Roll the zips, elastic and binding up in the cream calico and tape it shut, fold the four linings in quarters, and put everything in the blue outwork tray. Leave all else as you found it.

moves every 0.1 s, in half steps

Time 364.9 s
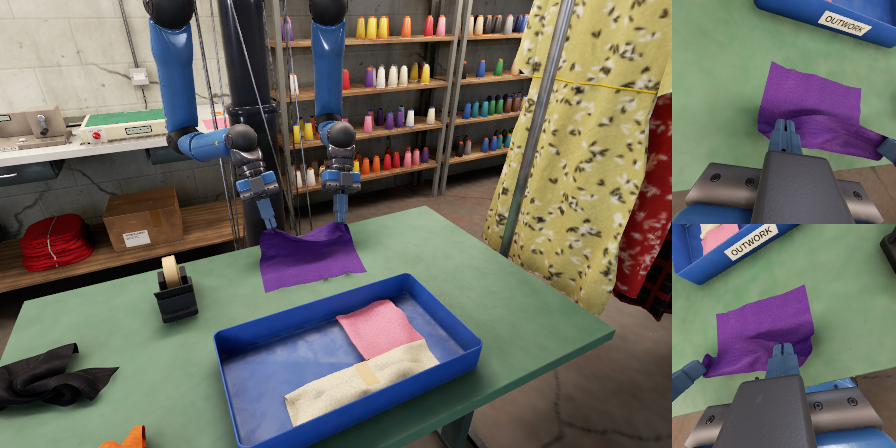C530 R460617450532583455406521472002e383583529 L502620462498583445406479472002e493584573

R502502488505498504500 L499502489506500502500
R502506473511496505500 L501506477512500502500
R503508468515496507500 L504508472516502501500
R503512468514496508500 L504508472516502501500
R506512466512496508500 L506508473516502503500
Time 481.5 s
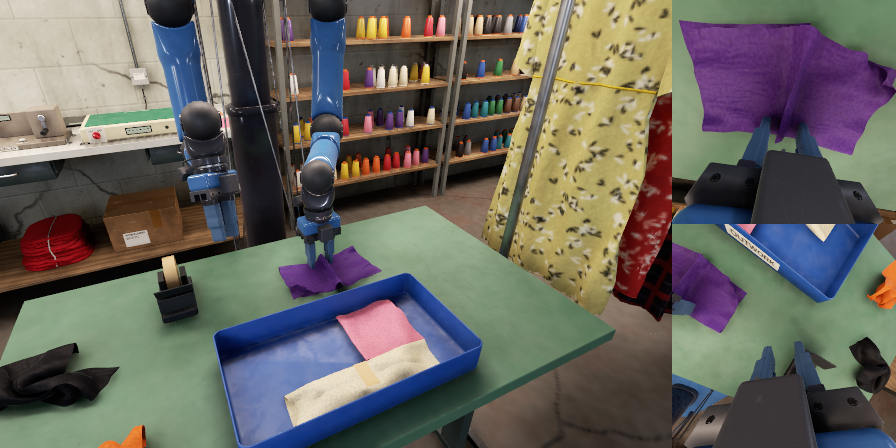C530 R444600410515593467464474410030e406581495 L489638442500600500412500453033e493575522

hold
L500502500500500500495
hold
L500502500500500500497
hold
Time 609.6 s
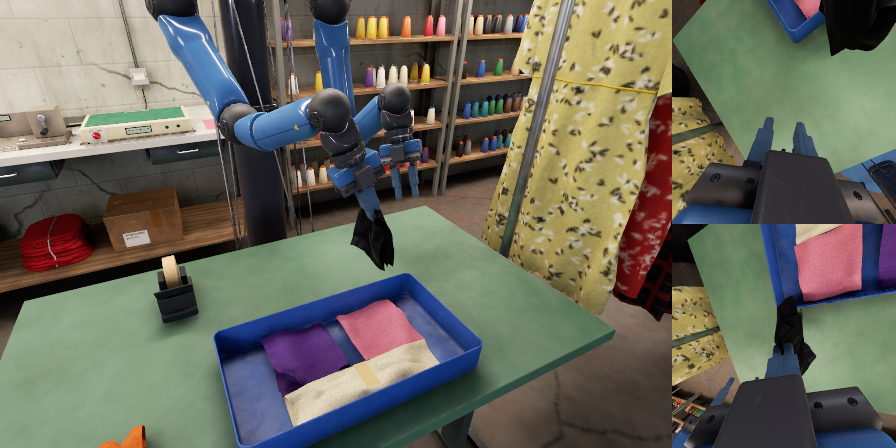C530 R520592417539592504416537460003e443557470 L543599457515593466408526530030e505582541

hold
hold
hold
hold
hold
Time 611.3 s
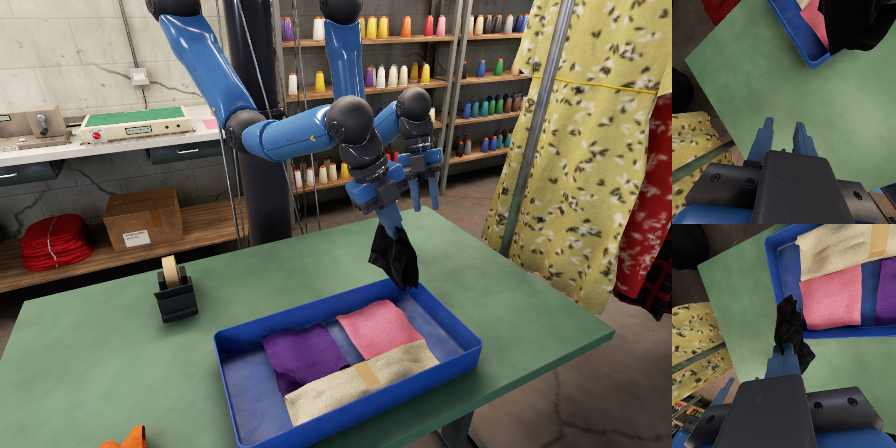C530 R529591398539592504416537460003e452557451 L552599438515593466408526530030e514582522

B530500500
B529500500
B526500500
B522500500
B517499500
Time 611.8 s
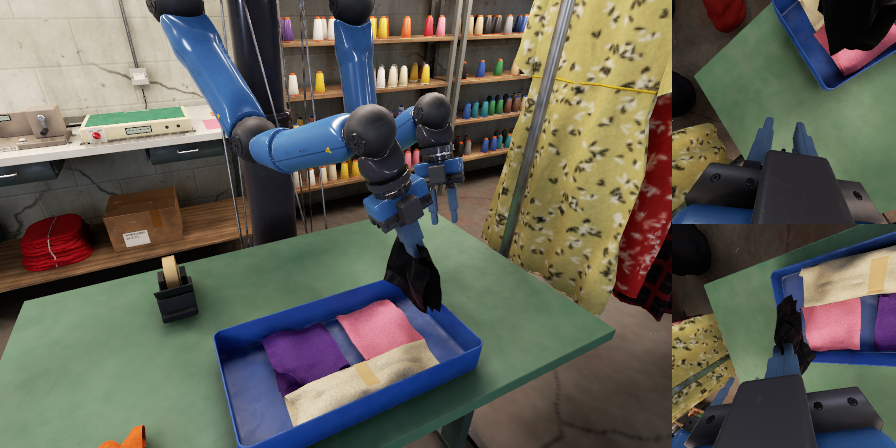C530 R536592384538592504416537460003e458557437 L559599423515593467408526530030e520582508

B512500500
B507500500
hold
hold
hold
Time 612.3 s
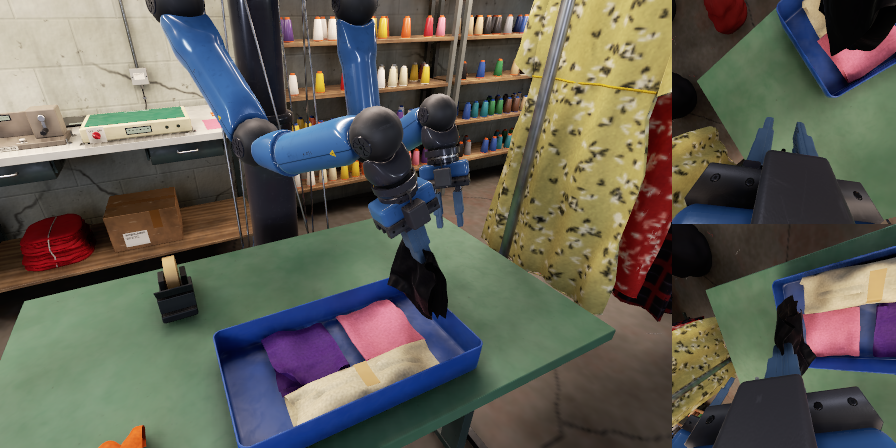C530 R537592381539592504416537460003e460557434 L560599420515593466408526530030e522582505

hold
hold
hold
hold
hold
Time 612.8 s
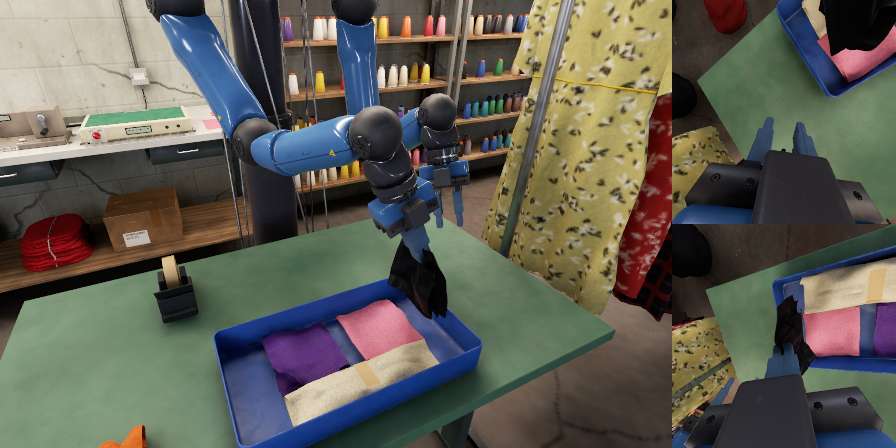C530 R537592381539592504416537460003e460557434 L560599420515593466408526530030e522582505

R482498497496500505500
R467498492494500513500
R459500490493502515500
R455500489492502514500
R454502488492500514500
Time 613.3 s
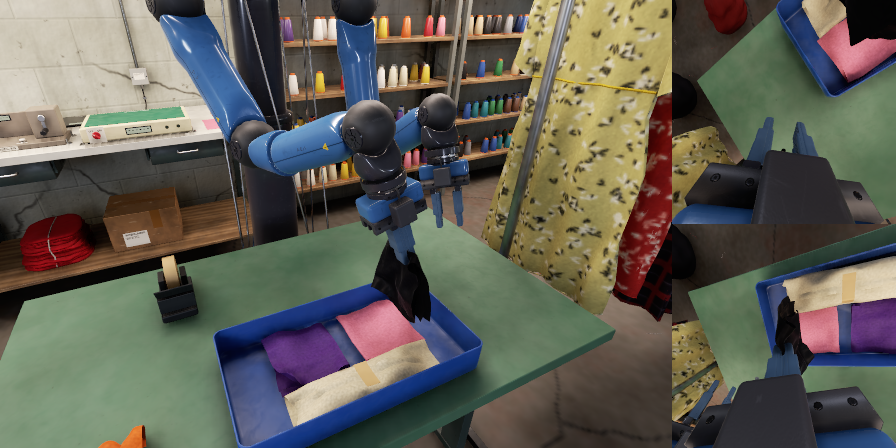C530 R529592379529596499413526459003e458559435 L560599420515593466408526530030e522582505

R454500488491500516500
R450500487492500519500
R444500485490500520500
R438500483490500520500
R436502485489500522500
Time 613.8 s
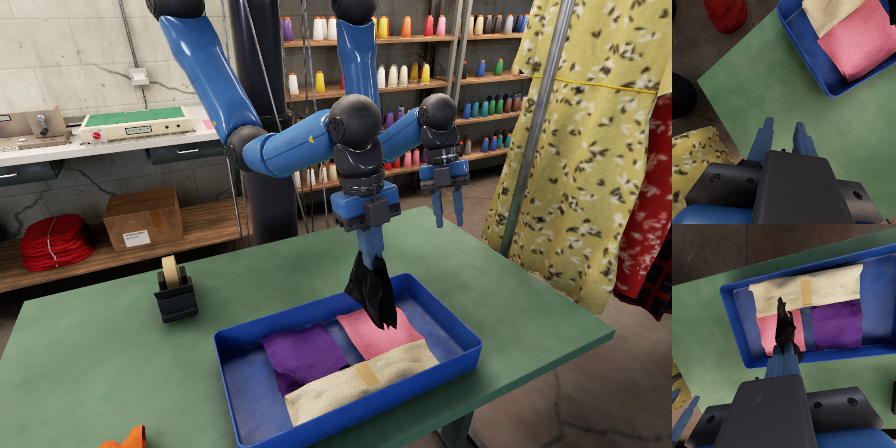C530 R514592375513599490410508458003e455562436 L560599421515593466408526530030e522582505

R432502483489500522500
R432502482489500522500
R435502480489500522500
R436504483489500522500
R440502484489500522500
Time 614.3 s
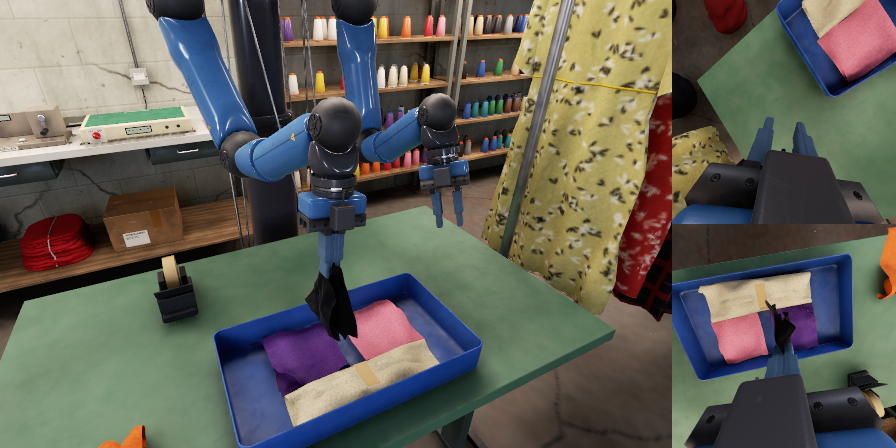C530 R495593370493598480411485458003e451565438 L560599420515593466408526530030e522582505

R446502486489502522500
R452504487490502520500
R455506489492500519500
R456508487492500519500
R458510487493500517500
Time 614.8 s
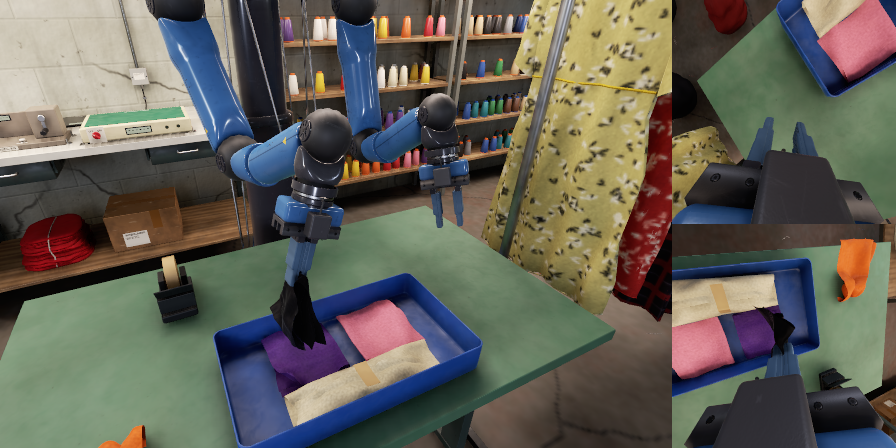C530 R482594366475593472415465461003e448568440 L560599421515593466408526530030e522582505

R463514491493500517500
R467514492493500517500
R473516494493500517500
R479516494493502517500
R487518496495502515500
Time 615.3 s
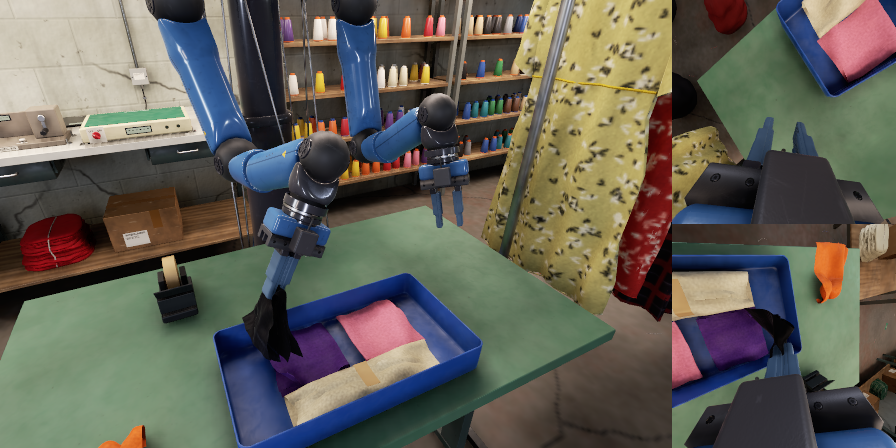C530 R473599363461586466421450464003e447570442 L560599421516593466408526530030e522582505

R492518498497500511500
R496520499497500510500
R496522501498502508500
R498514501499500504500
hold
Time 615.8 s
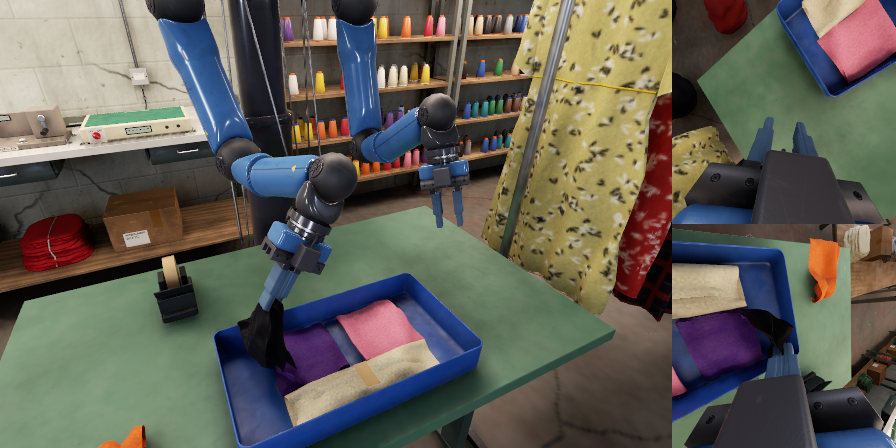C530 R472604363454581465426443465003e447570443 L560599420515593466408526530030e522582505

hold
hold
hold
hold
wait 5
R508500494
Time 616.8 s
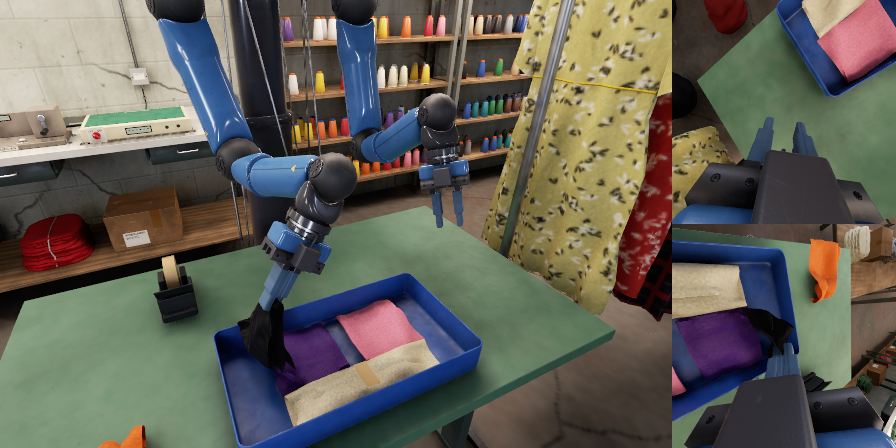C530 R472604363454581465426443465003e447570443 L560599421515593466408526530030e522582505

R518504489
R520506489
R516510495
R511516499499500502500
R508520502
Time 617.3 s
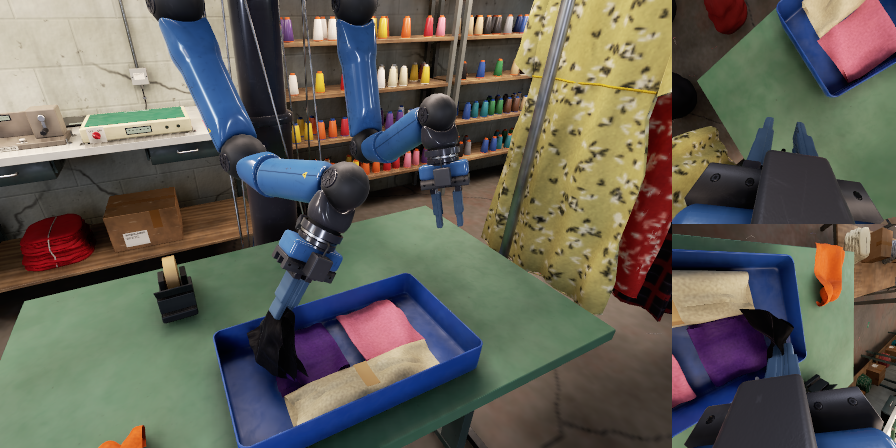C530 R476607361453581465426442465003e450567441 L560599420515593466408526530030e522582505

R507524504
R508526507499500502500
R514526510
R519526514498500501500
R522524517498500501500
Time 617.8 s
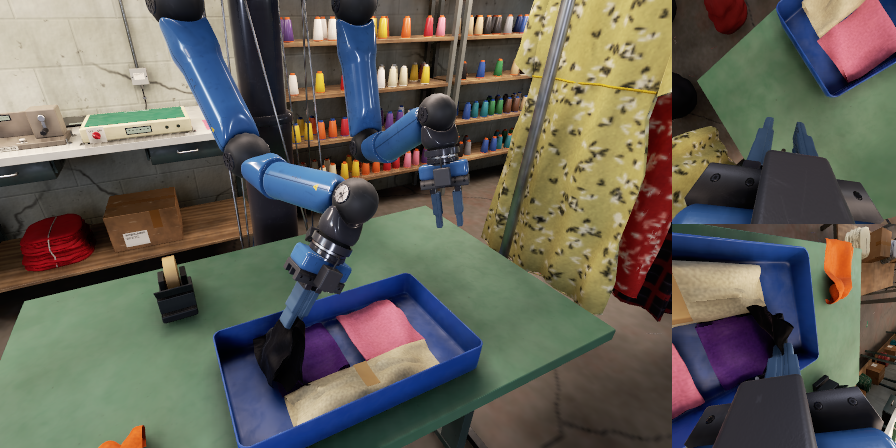C530 R480614364452580464427440466003e452567442 L560599420516593466408526530030e522582505

R521524519499500502500
R523522515499500502500
R521522513499500502500
R519522512499500504500
R517522512
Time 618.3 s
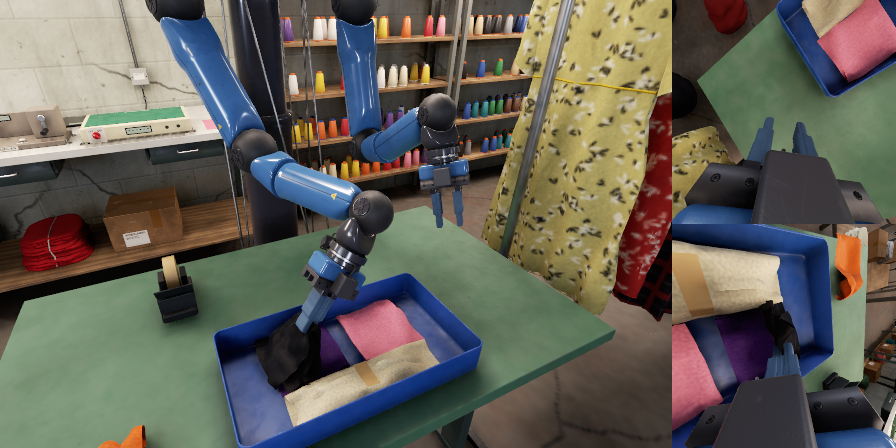C530 R486621368449578463429438467003e456565442 L560599420516593466408526530030e522582505

R517522512499500502500
R517520512499500502500
R516520509
R514520508499500502500
R517518507
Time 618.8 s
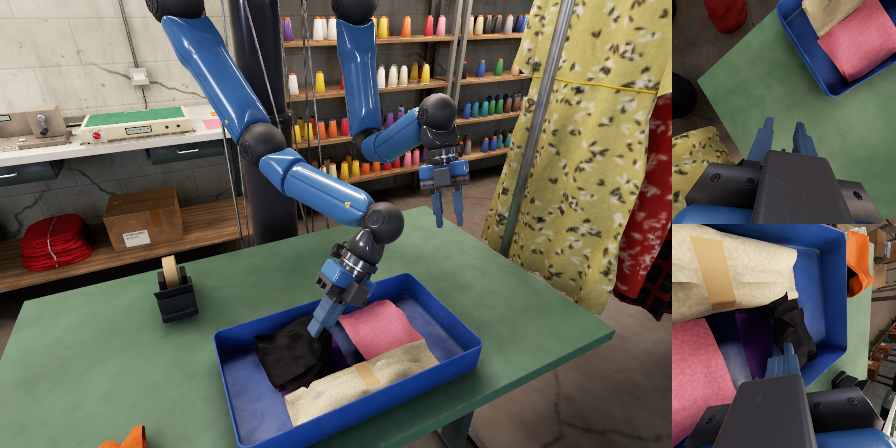C530 R490627370448577463430436467003e461561442 L560599421516593466408526530030e522582505

R517518507
R514516508498500501500
R512516508
hold
R502502501
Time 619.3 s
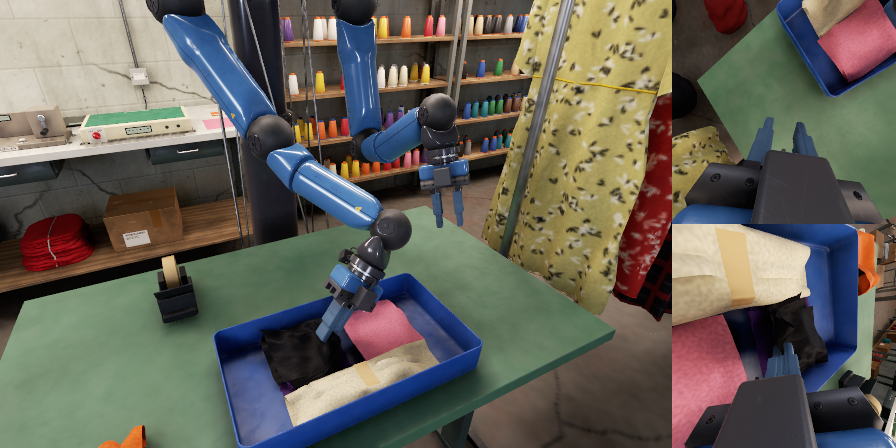C530 R493631372447576462430436468003e466557440 L560599421515593466408526530030e522582505

hold
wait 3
R499498502
hold
R499500502
hold
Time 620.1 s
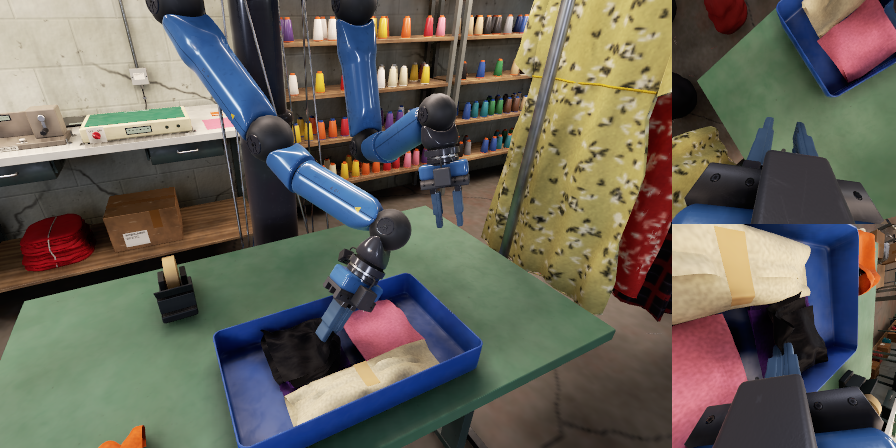C530 R493631372447576462430436468003e465557440 L560599421515593466408526530030e522582505

hold
R500498500500500500510
R500498500501500498500
hold
R499500502502500499515
hold
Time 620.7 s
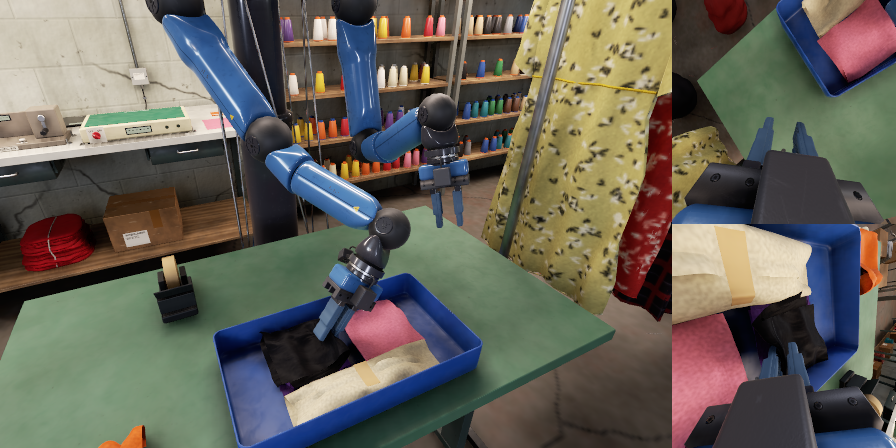C530 R493630372448577463430437467018e465558441 L560599421515593466408526530030e522582505

R502498501501500498510
R504498501501500496500
R503498503
R507498504502500494500
R513498506503500490500
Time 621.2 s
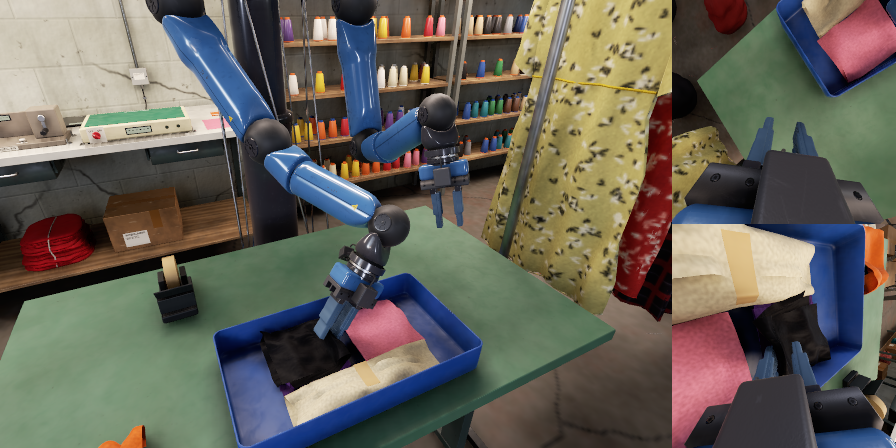C530 R495630373452580464427441466024e464559441 L560599420515593466408526530030e522582505

R518498510505500491500
R524500511505500491503
R526498512505500491500
R524496511505500491500
R520494508506500487500
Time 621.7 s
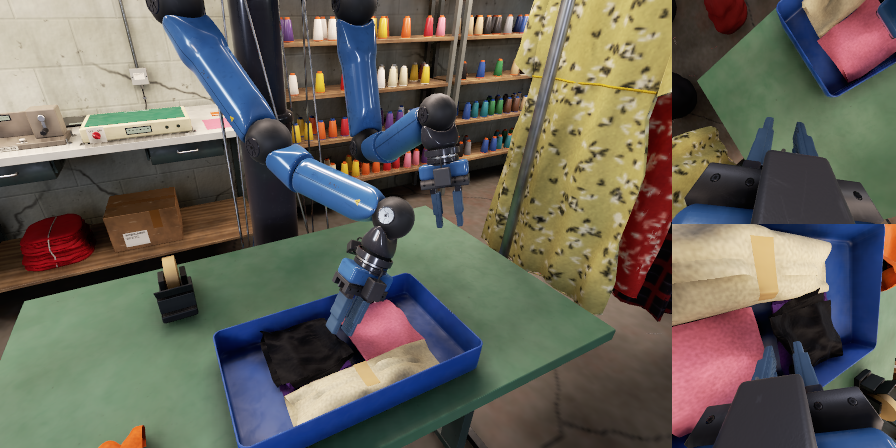C530 R501629376459585468422449464027e464559442 L560599421515593466408526530030e522582505

R517490507507500485500
R514486508507500485500
R515480507507500485503
R511476505507500485500
R509474505507500485500
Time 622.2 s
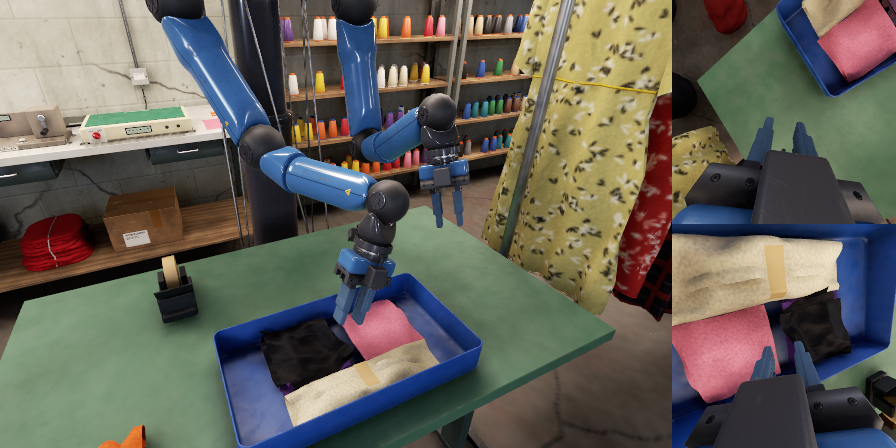C530 R505624378472592473416463461030e460563443 L560599420515593466408526530030e522582505

R506472502507500485500
R500470500507500485500
R496468499507500485500
R492464498508500486500
R489462497508500486500
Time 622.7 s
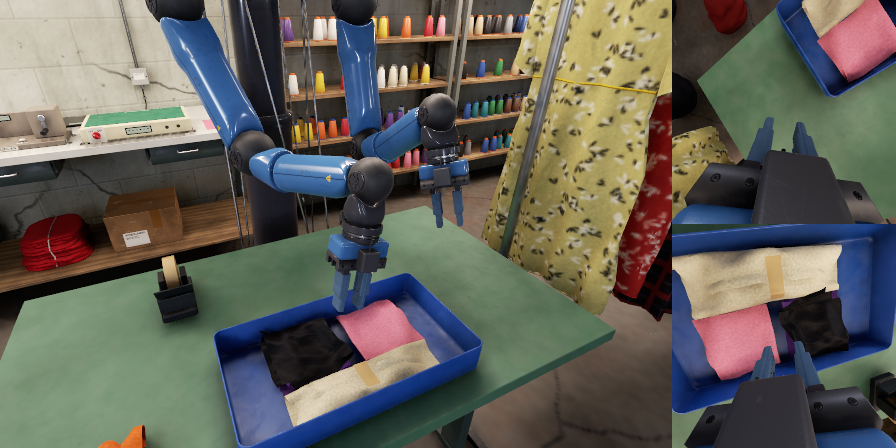C530 R505615377486597480412478459030e455566443 L560599421515593466408526530030e522582505

R487458494507500485500
R483456493506500487500
R483458493506500487500
R489474495
hold
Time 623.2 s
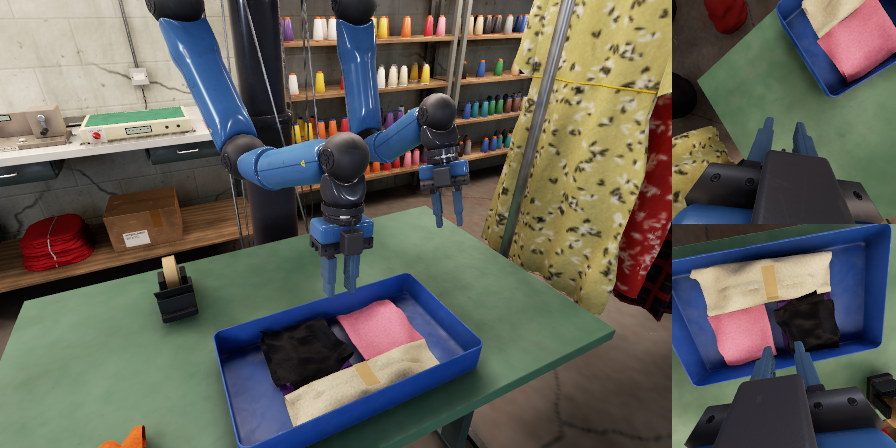C530 R501606376496599484410489458030e451568442 L560599420516593466408526530030e522582505

hold
R502500501500500500500
R500502500501500498495
R497518489504500495500
R496536480507500492500
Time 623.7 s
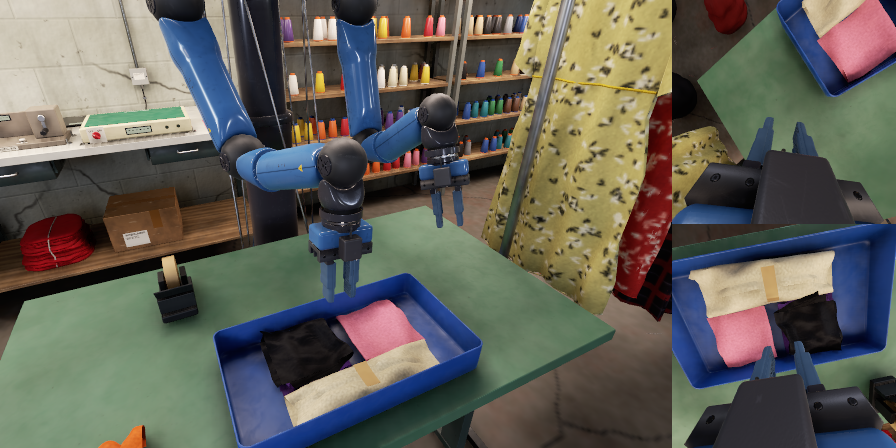C530 R501609374498599486410492458029e450567441 L560599421515593466408526530030e522582505

R497542476508500488500
R497542476506502487495
R494540477506502487500
R493538481506500487495
R493536481505500491500
